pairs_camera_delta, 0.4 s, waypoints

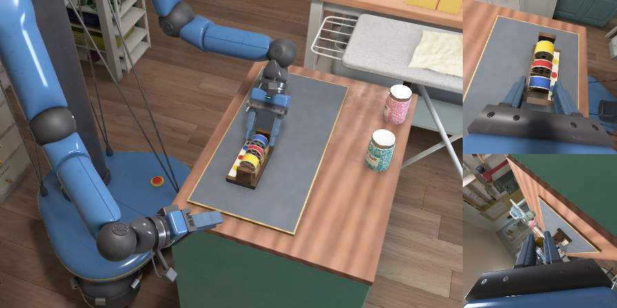R -40 142 1167, 80 -11 59, -50 43 75, 20. L 75 -41 1405, -24 96 14, -93 -27 24, 55. Base. Camera 1069, 0 -68 -73

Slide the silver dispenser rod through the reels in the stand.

R: position x=+0 y=+0 z=+0 grip=-19 | L: position x=+5 y=-62 z=-5 rotation rx=+0.5 ry=+1.6 rz=-1.7 grip=-24 | base forward=+0 left=+0 turn_left=+0.0
